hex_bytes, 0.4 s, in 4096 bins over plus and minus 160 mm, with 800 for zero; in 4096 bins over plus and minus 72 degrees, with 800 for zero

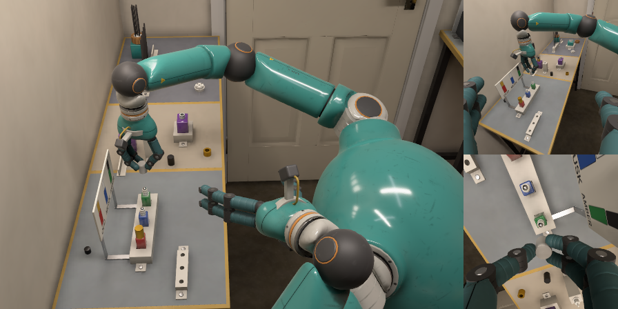R -209 782 864, 0 100 1, -96 0 28, 9, tips 0 -13 145, 12 14 146, -12 13 146. L 28 563 559, -45 33 83, 89 17 42, 126, tips 0 75 145, 12 -74 147, -12 -74 147. Base. Camera 937, 0 66 75, 100 0 0

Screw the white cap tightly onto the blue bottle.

B107328E47F7808480FFF800800800800800800800800800800800800800800800000800800800800800800800800800800800800
